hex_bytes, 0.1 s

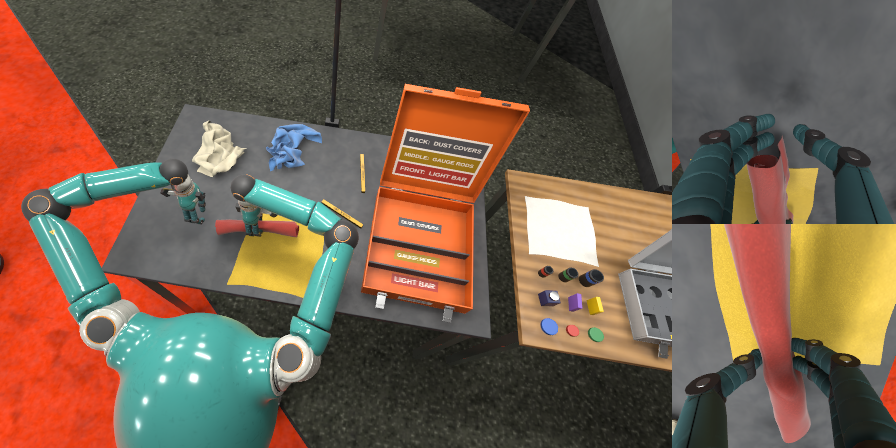R -213 1040 524, 0 100 -1, -12 -1 -99, 26, tips 0 -29 145, 12 13 147, -12 15 148. L -407 1032 565, 1 100 0, 15 0 99, 20, tips 0 19 146, 12 -18 146, -12 -18 147. Base. Camera 1124, 4 89 46, 100 -5 0

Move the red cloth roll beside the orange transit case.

800800800800800800E94800800800800800800800800800800800800800800800D7C80080080080080080080080080080B74A802
